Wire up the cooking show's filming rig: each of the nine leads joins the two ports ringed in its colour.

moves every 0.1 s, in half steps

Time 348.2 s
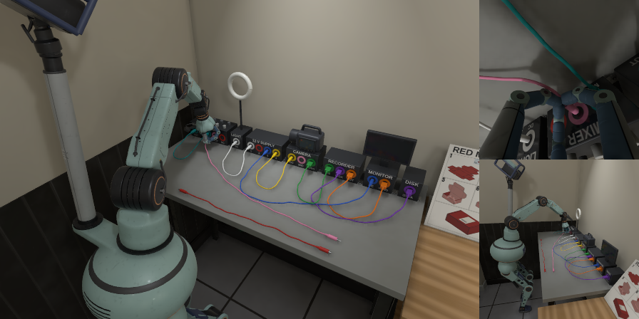C533 R460690583512597519519479596000t500497630i508506631m493504630e444586497

R506498509
R506498512504500498500
R508498513
R508498513504500498500
R506498512
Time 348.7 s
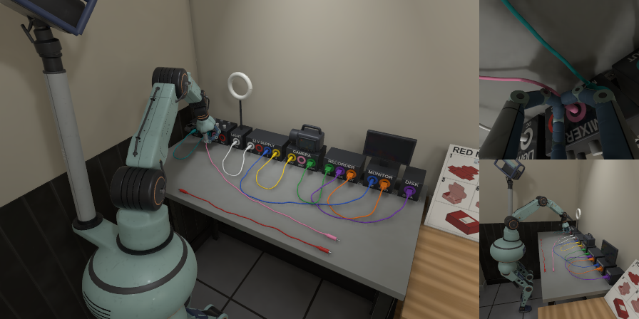C533 R460690585514597522518476595000t500497630i508505631m493503630e444586497

R508498513
R509498514503500500500
R509498514504502498500
hold
hold
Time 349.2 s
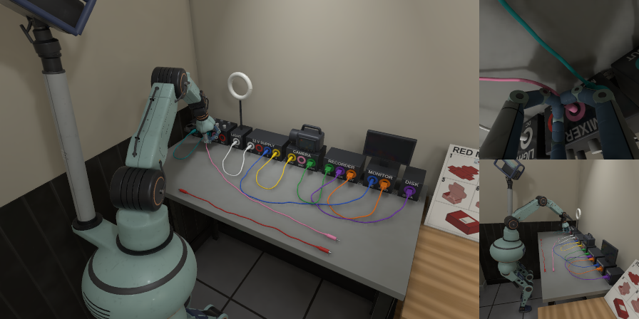C533 R460690585516596523519474595000t500496631i509505631m493502630e444586497

hold
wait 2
R507498510
R507498507
R505498504
R501498498
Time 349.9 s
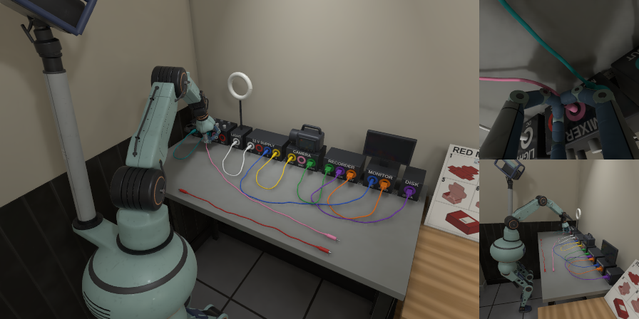C533 R460690585516596523519474595000t500496631i508505631m493503630e444585496

R500498497
R498498496
Ri472483466m528485467
Rt500522478
R500500497500498500500
hold
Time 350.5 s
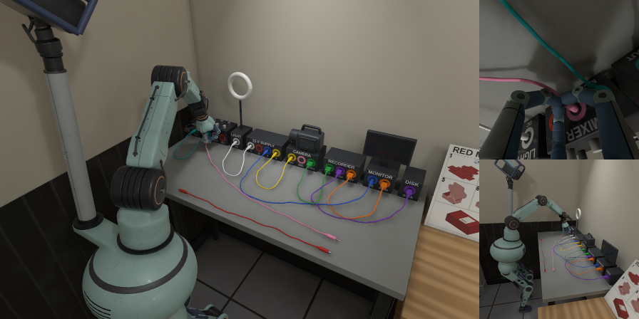C533 R460690584515596524518474595000t500497631i508506631m493504631e444585496

R498498499t500522478
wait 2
Rm528485468
Rt500514486i478486477m521488478
Rt500498497i493495493m506497494
Rt500486502i506502500m493505501
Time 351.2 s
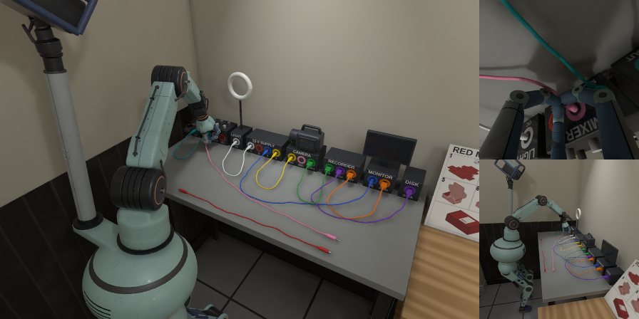C533 R460690585515596524518474595000t500495631i510505631m492503630e443585496

Rt500484502i508504501m492506502
Rt500485502i506506501
Rt500489501
Rt500498500i501501501
R500500500t500502500
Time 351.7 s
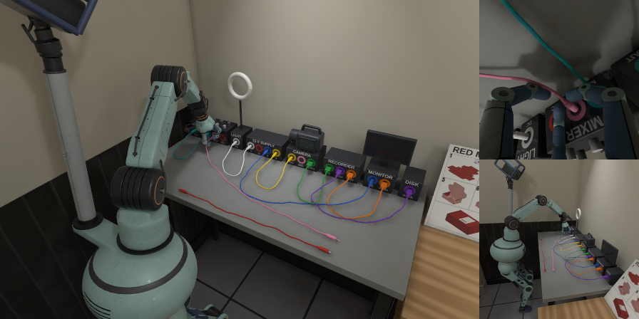C533 R460690584515596524518474595023t500478633i517510633m485509633e443584496

R498492496t500504500i499499500
R494480491
R490468483
R486456475
R485444459499502502500
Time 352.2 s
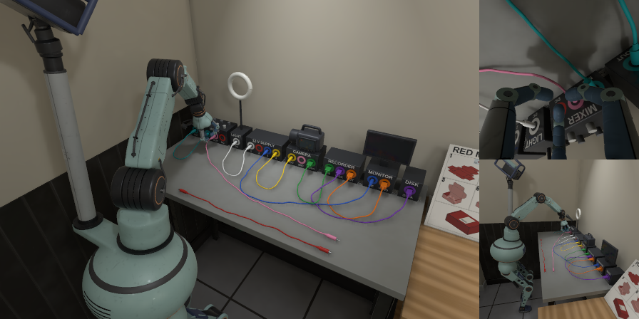C533 R458682580515596524518473595020t500482633i516509633m485509633e442578492

R491442444499506502500
R514458429498514503500
R541480419496522505500
R559492414498526506500
R564498418498528506500
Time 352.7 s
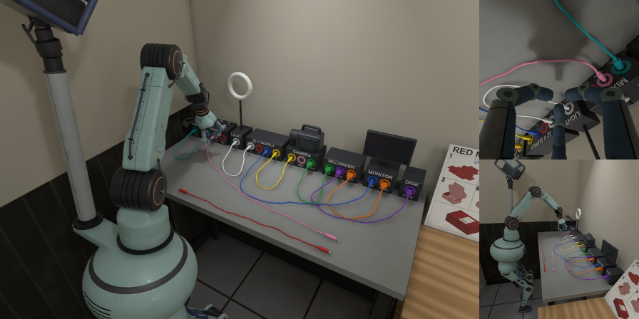C533 R467674559515597521536475590020t500482633i516509633m485509633e445563478

R564500418495528506500
R564500418496528505500
R564500418496528505500
R565500416496528505500
R565500416498528503500
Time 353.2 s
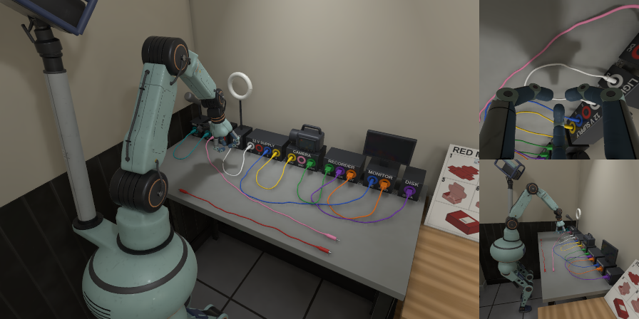C533 R485674536515598515559479578020t500482633i516509633m485509633e451557467

R565500416498528503500
R564500418498526503500
R567500418498526503500
R564500418496528502500
R565500416496530502500
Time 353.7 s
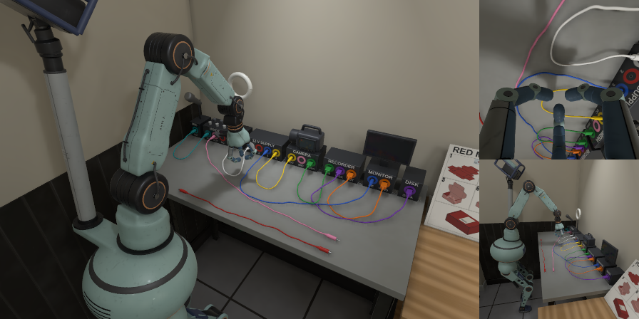C533 R503674513514599509578483560020t500482633i516509633m485509633e456553457

R565500416496528502500
R564500418496528502500
R565500416497528500500
R564500418497528500500
R565502416497528500500
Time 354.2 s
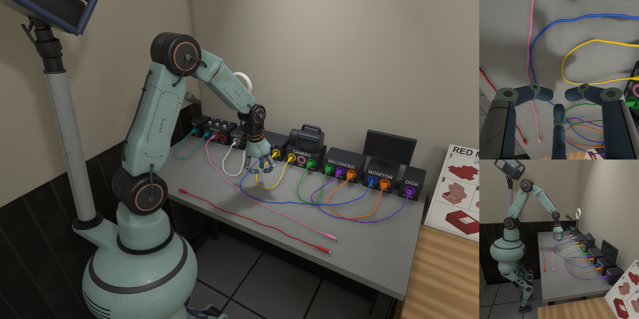C533 R521674490514599504592486537020t500482633i516509633m485509633e462552450

R564502418497526500500
R565500416497528500500
R565500416496528499500
R565500416496528499500
R564502418496528499500
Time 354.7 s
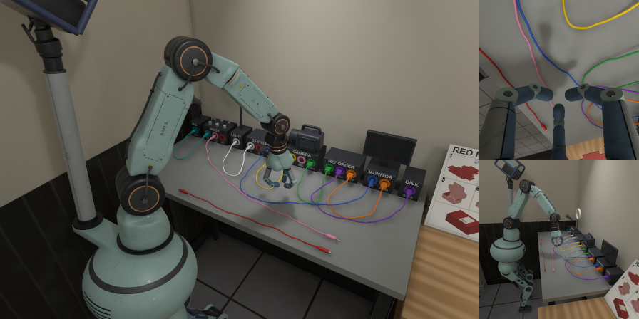C533 R539674467513599498598487512020t500482633i516509633m485509633e470553445

R565500416497528498500
R565502416497528498500
R564502418497528498500
R565504416497526498500
R564508418497522498500
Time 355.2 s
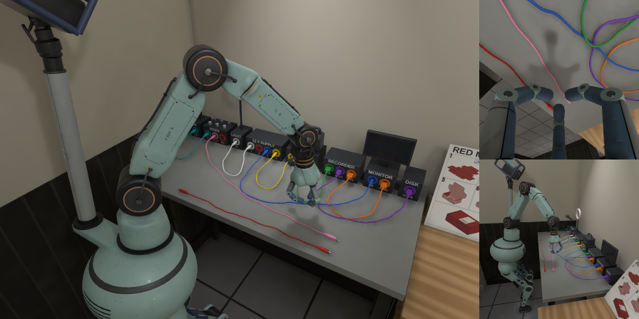C533 R557675444513599492598486487020t500482633i516509633m485509633e481558438

R561514423497520498500
R551520436498512499500
R538522451498504499500
R525518466
R515512479
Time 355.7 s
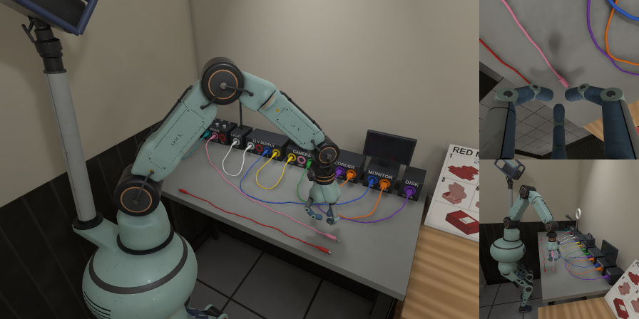C533 R568680429513599490597486480020t500482633i516509633m485509633e491564433

R508508489
R505504494
R502502497
hold
hold
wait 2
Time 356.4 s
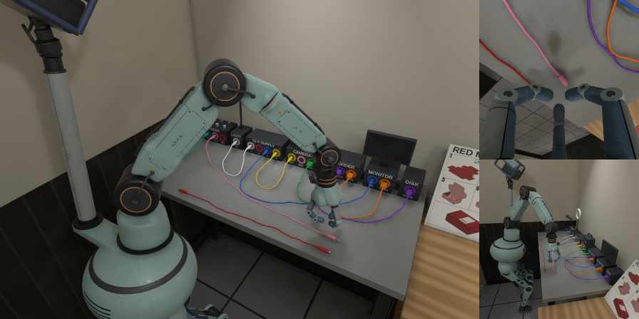C533 R569681428513599490597485480020t500482633i516509633m485509633e493565432

R500508500t500497500i503501500m497502500
R500520500
R499538502m497502500
R499552502501502498500i501501500
R499554502
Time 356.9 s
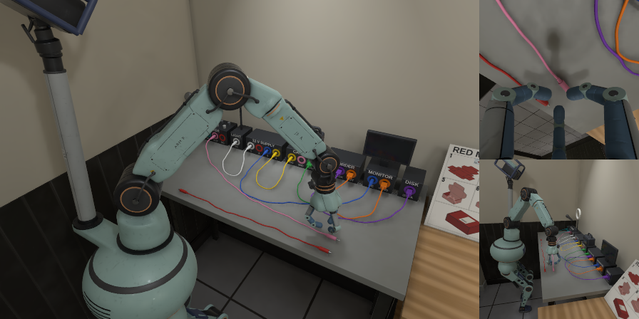C533 R569688428513599490597485480027t500479633i519510633m482511633e496569433

R499548502
R500534500
R500524500
R500516500
R500514500
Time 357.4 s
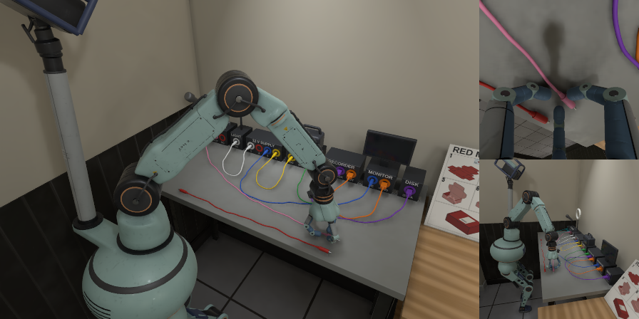C533 R569697428514599490597485479027t500479633i519511633m481511633e500573433

R500510500
R500508500
Rt500499501
hold
Rt500498502
R502504501500500500500
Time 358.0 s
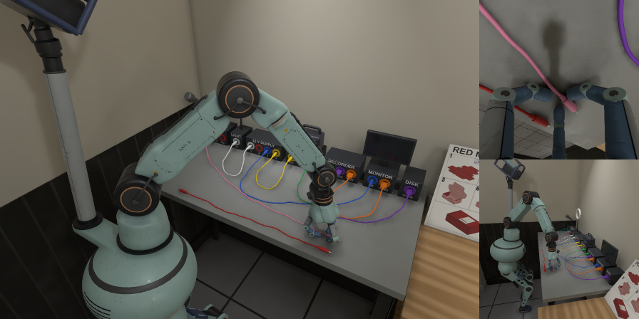C533 R568699428513599491597485479026t500480631i519511633m481511633e501574433

Rt500497503
Rt500502503i496497500m504497500
Rt500503502
Ri496497500m504497500
Rt500503501i495498500m505498500
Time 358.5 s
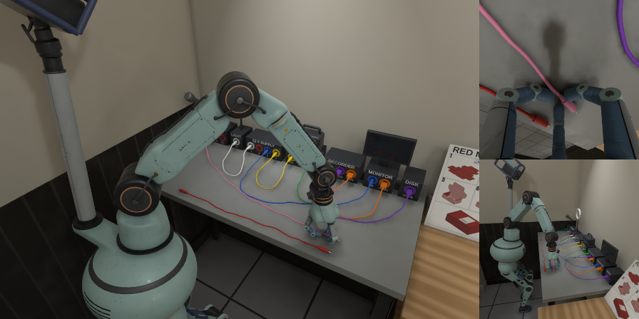C533 R568699429513599491597485479018t500483631i515508633m485508633e501574433

R501504498t500502501i495498500m505498500
Rt500502501i495498500m505498500
Rt500503501i500500499m501500500
Rt500503501i500500499
Rt500503501
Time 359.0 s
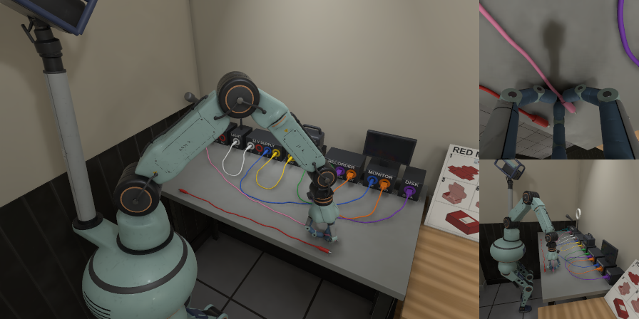C533 R568699428513599491597485479011t500488632i513507633m488507633e501574433

Rt500503501
Rt500503501
Rt500504501
Rt500504501
Rt500504501
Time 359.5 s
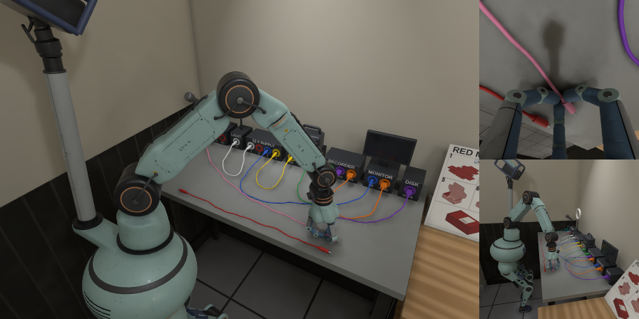C533 R568699428513599491597485479008t500493632i513508633m488507633e501574433

Rt500500501m501499499
Rt500508493i486491490m514492489
Rt500517485i475485477m525486476
Rt500523477i470482464m529484466
Rt500519483i475483472m524487475
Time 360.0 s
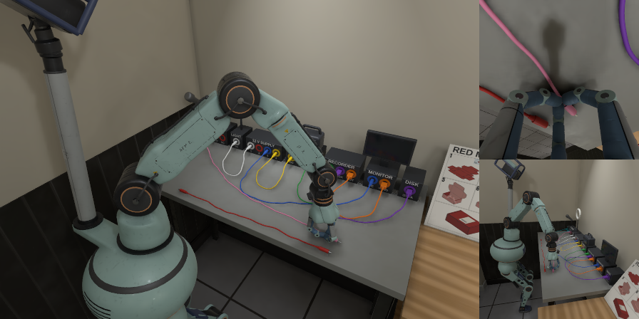C533 R569699428513599491597485479000t500496630i509508631m492503629e501574433

Rt500515487i479485478m521489480
Rt500515488i480485480m520490482
R500494500
R500486500
R500476500i479485479m521489481
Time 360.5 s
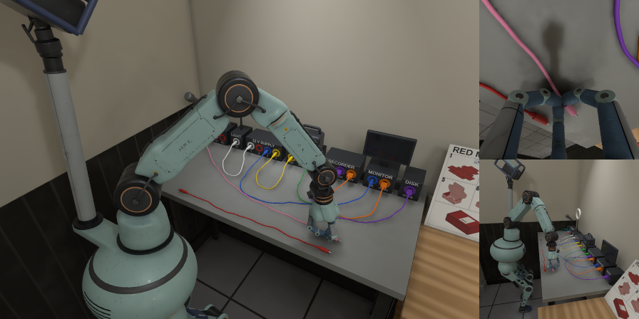C533 R569697428514599491597485479000t500496630i509508631m492503630e500573433

R500468500
R500452500
R500438500t500516487
R500434500
R500440500
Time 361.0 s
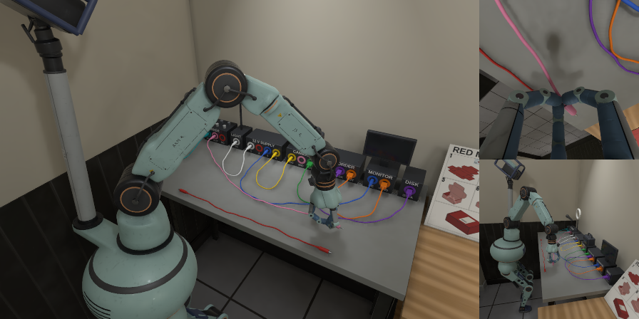C533 R568682428514599491597485479000t500496631i509508632m493503630e494566432

R501458498m521489480
R501472498
R500484500
R500490500
hold
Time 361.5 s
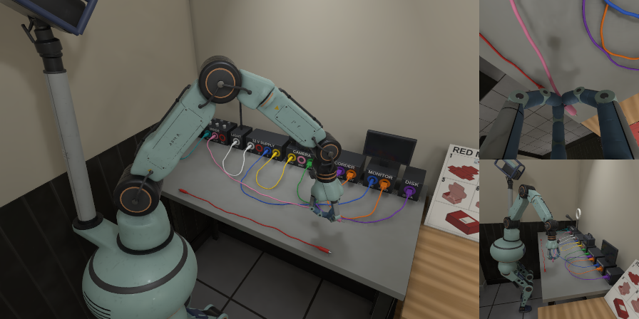C533 R568676428513599491597485479000t500496631i509508632m493503630e490563432

hold
hold
hold
hold
hold
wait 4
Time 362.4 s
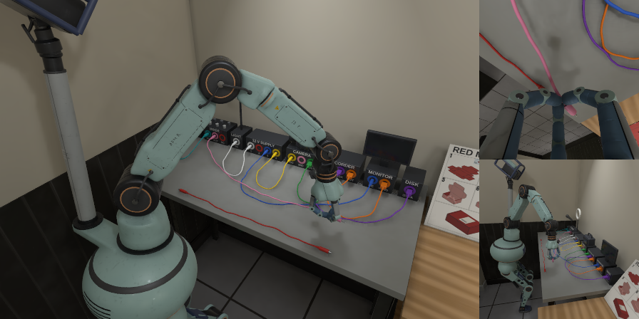C533 R568676428513599491597485479000t500496631i509508632m493503630e490563432

hold
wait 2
R498500506500496500500
R498500513500492500500
R495500524500486503500
R491500533500478503500
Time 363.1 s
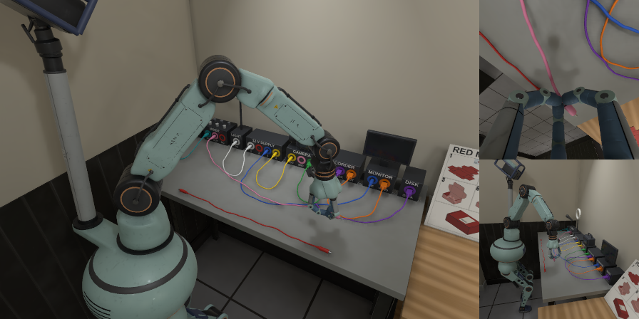C533 R568676432513599492598486488000t500496631i509508632m493503630e490563433

R490500542500472503500
R487500549500468503500
R486500554503464502500
R486500557503464502500
R486500557502464501500
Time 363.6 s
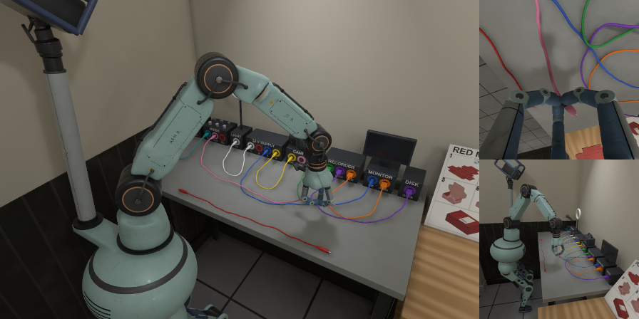C533 R564676446513599497597488519000t500496631i509508632m493503630e488562437

R486500554502464501500
R485500555502464501500
R486502554502466501500
R487502555502464501500
R487500555503464500500
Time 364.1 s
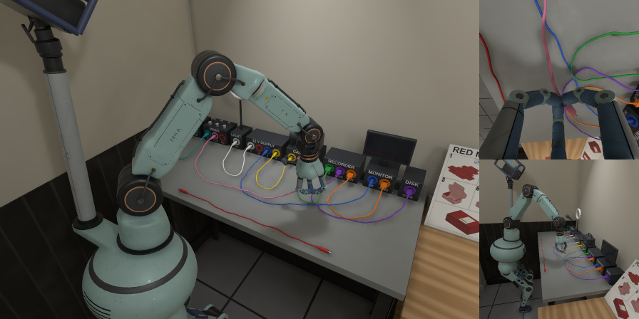C533 R560677462512599502585488551000t500496631i508508632m493503630e486562442

R486500554503464500500
R486502554503464500500
R486502554501464498500
R486500557501464498500
R487500555504466498500
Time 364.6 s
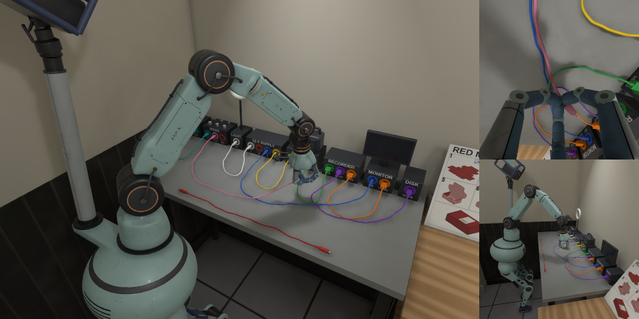C533 R556677477512599508563487577000t500496631i508508632m493503630e484563447

R487502552504466498500
R487500552502464497500
R486500557501464496500
R486500557501464496500
R486500554502464497500
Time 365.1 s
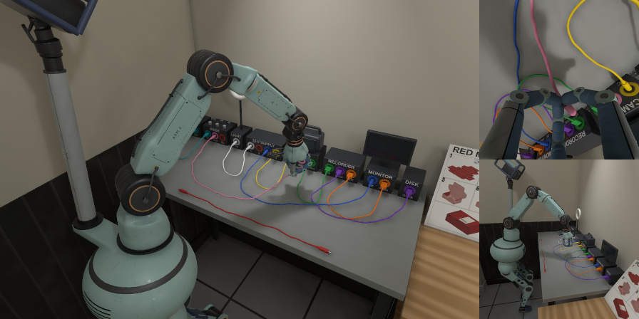C533 R552677492511598513533484593000t500496631i508508632m493503631e483564452

R487502552504466495500
R489506553504468495500
R494520550502472497500
R498534543502478497500
R504544535501488498500
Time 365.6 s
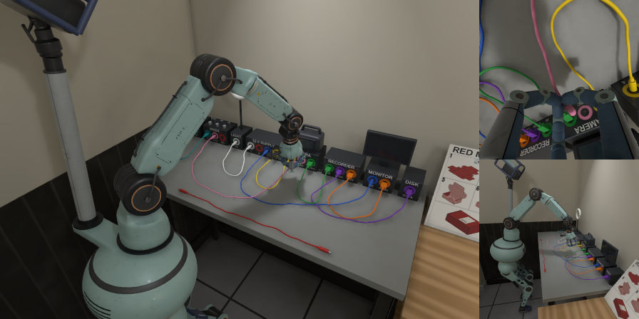C533 R550682506511598518508481598000t500496631i508508632m492503631e484568458

R508548523501496498500
R509538514
R506526509
R504514505
R500508503
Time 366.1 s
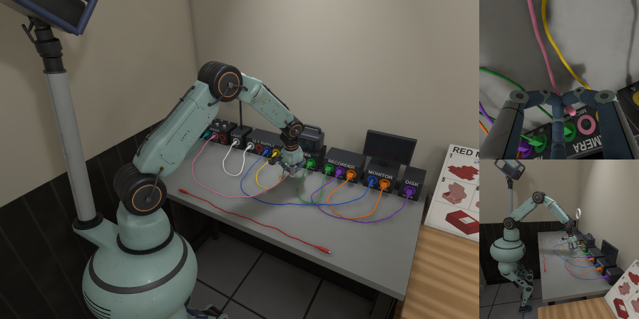C533 R552690509511598518507481598000t500496631i508508632m492502631e488575461

hold
R500502500
hold
hold
hold
R504498508
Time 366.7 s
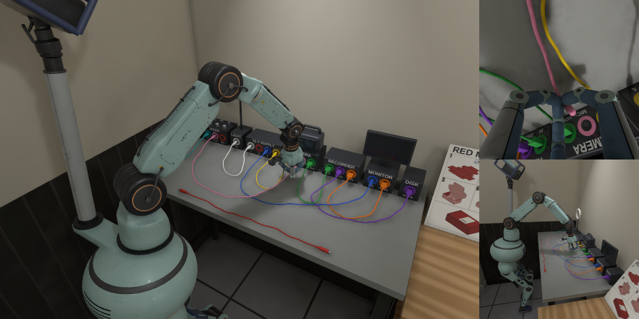C533 R552691509511598518507481598000t500496631i508508632m492502631e488575462

R510498517498498499500i479484478
R514500525
R518500530
R517498527
R515498523500498500500
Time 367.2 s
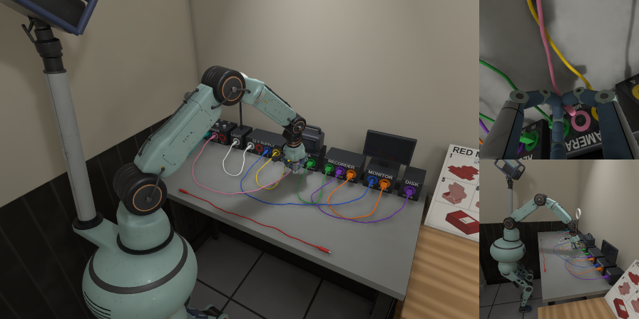C533 R556690515511598517506482598000t500496631i508508632m492502631e490579465

R510500517
R508500513
R504500508
R504500505
R505502504
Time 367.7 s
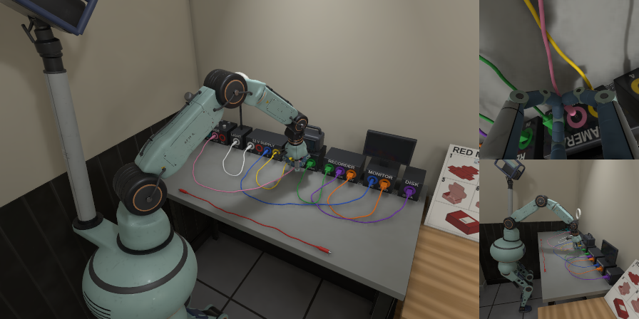C533 R558690519511598517505482598000t500496631i508508632m492502631e491582466

R505502504
R502500504
R502500504
R502500504
R502500504
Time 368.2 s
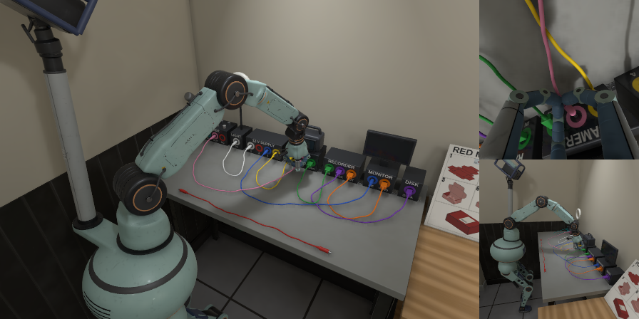C533 R558690520511598517505482598000t500496631i508508631m492502631e492583467

hold
Rt500519483i476483474m524488475
Rt500521481i474482470m526487471
Rt500523478i472481466m528486467
hold
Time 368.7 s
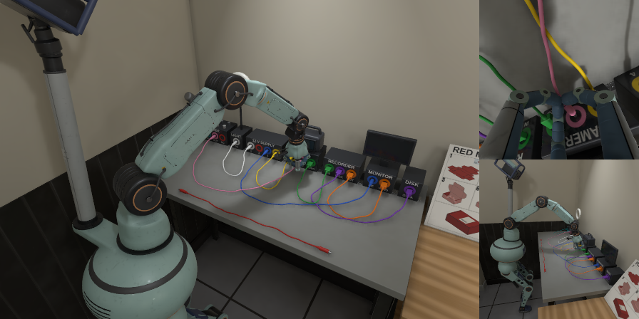C533 R558690520511598518505482598000t500496631i508508632m492502631e492583467

hold
R503498502501500498500
R504496505505500496500
R505496506506500495500
R505496506506500495500
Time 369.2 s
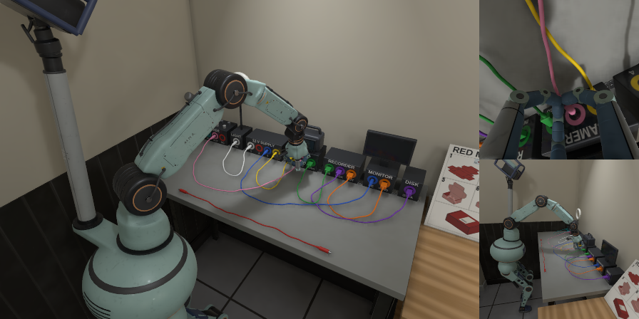C533 R559690520514597521504479598000t500496631i508507632m492502631e491582466

R506496509508500496500i472481465
R506498509
R507498510504502498500
R509498511504502498500
R508496513505500496500
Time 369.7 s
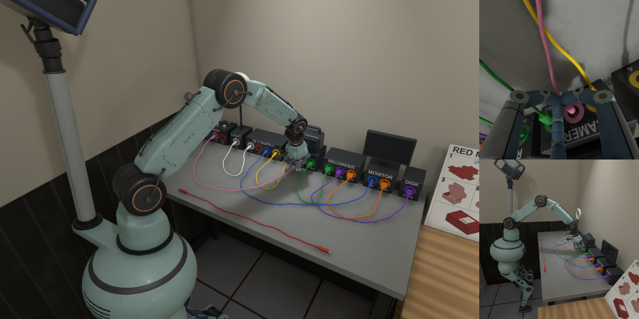C533 R559690521515596524504475597000t500496631i508507632m493502631e491582466

R509496514
R511498515502500497500
R511500515502500497500
R508496513504500498500
R509496514
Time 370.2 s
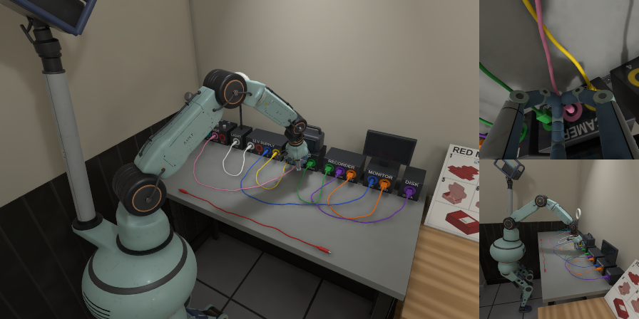C533 R560690522516595526503473596000t500496631i508507632m493501631e491582466

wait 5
R507496510
R505496506
R503496502501502498500
R501496498
R500496497
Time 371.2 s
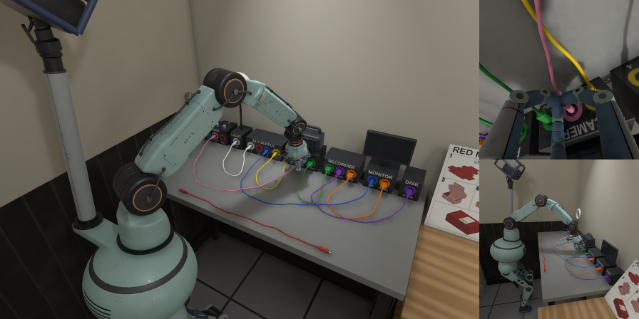C533 R560690522517595527504472596000t500496631i508507632m493502631e491581465

R498496496
R498496496i472481464
hold
hold
Rt500523477m529485466
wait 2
Rt500520480i474482467m526487470
Rt500507491i485488484m515493486
Rt500491499i501497496m498503498
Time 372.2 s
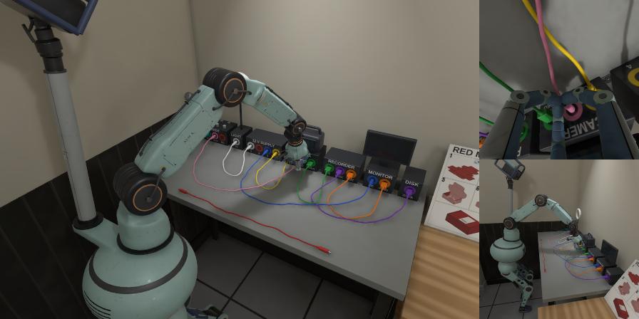C533 R560690522517595527504472596000t500496631i508507633m492502631e490580465

Rt500485502i508502500m492507502
Rt500485502i508503500
Rt500487503i507503501m493506503
Rt500496501i503501501m497502501
Rt500501500
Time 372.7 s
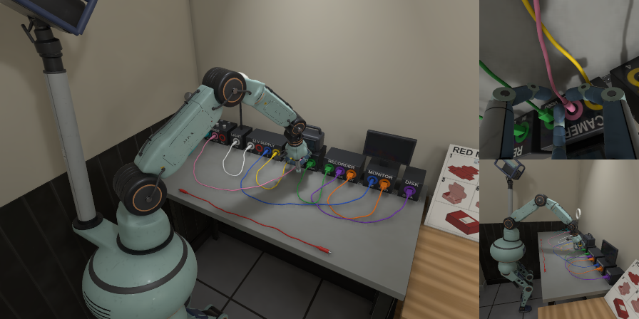C533 R559689522517595527504472596023t500479633i517510633m484509633e490580465

R500496497i499500500
R497488493
R492474487i499500500
R487462481
R478452472500498500500
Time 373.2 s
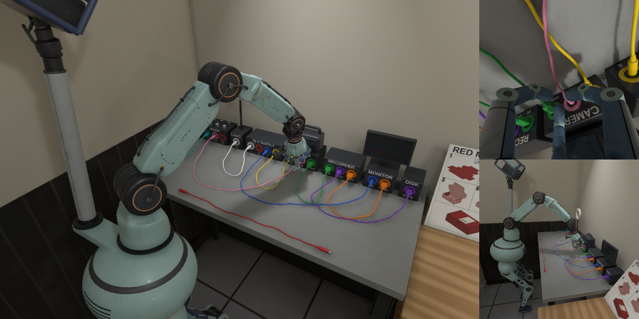C533 R557683518517595527504472596021t500481633i516510633m484509633e488575463

R464444461498494499500
R446450461496486499500
R431470470493476500500
R422490481490468500500
R421498487490466500500
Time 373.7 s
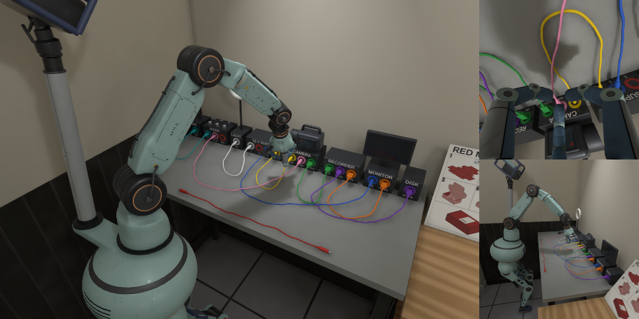C533 R540674510514596525483477596021t500481633i516509633m484509633e476562456

R421500487490466500500
R422500488490466500500
R421500487490464500500
R422500488492464501500
R422500488493464503500
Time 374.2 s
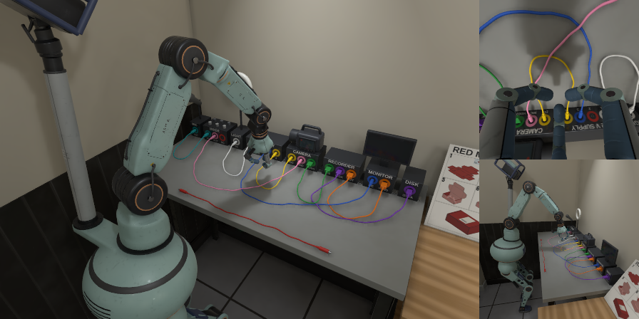C533 R518674506507598520452485587021t500481633i516509633m484509633e466555453

R422500488494466501500
R421500487494466501500
R419502486493464503500
R421502487493464503500
R422500488495464504500
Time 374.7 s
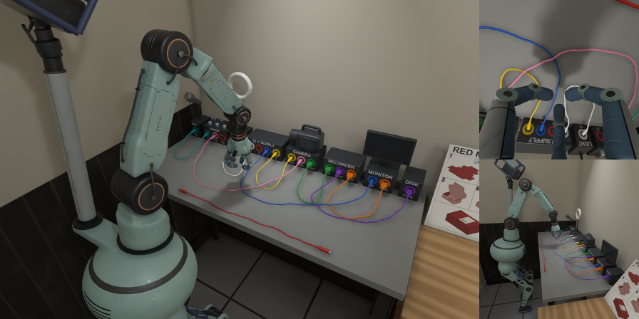C533 R496675502500599516427489567021t500481633i516509633m484509633e457550450

R421500487495464504500
R422500488496464502500
R422500488498466503500
R421500487496466505500
R423500487496464505500
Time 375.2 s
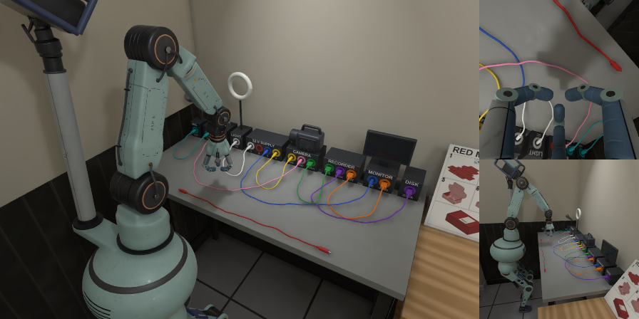C533 R474675498493599511409489539021t500481633i516509633m484509633e449546446

R421502487499464504500
R415506488499466504500
R411510487499468504500
R416516486499478504500
R429522489499488504500
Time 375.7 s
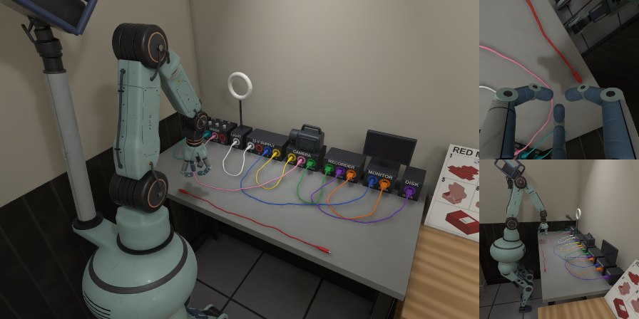C533 R451678494488599508402487513021t500481633i516509633m484509633e443544443

R448522490
R467516494
R480510498
R490506500
R496504499
